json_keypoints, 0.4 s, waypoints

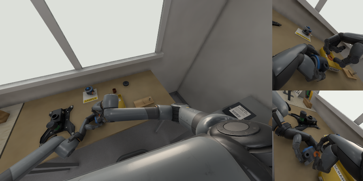R 430 142 85, -9 10 -99, 70 72 0, 9, tips 18 28 108, 25 62 109, 6 45 68, -13 41 60. L 420 162 39, 19 -94 -27, -97 -22 8, 51, tips 17 -9 123, 27 -86 124, 6 -67 125, -15 -72 120. Base. Camera 122 -20 664, 60 -17 -78, -27 -96 0
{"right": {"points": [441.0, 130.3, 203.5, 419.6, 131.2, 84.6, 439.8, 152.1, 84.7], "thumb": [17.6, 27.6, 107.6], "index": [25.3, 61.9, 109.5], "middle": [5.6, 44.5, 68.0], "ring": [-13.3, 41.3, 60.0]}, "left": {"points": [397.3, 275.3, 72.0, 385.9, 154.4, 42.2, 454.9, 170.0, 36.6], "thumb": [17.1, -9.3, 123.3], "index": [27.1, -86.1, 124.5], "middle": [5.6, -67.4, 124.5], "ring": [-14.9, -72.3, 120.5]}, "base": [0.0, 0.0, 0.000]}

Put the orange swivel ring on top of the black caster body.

{"right": {"points": [432.9, 135.6, 199.6, 405.8, 139.4, 82.0, 424.2, 158.3, 81.4], "thumb": [17.5, 29.0, 106.7], "index": [25.2, 58.3, 107.5], "middle": [5.6, 44.5, 68.1], "ring": [-13.4, 41.3, 60.1]}, "left": {"points": [396.8, 275.9, 68.3, 392.2, 156.5, 38.1, 447.0, 169.0, 33.0], "thumb": [18.6, -36.2, 118.9], "index": [27.1, -72.1, 123.5], "middle": [5.6, -59.1, 122.2], "ring": [-15.8, -71.1, 120.5]}}
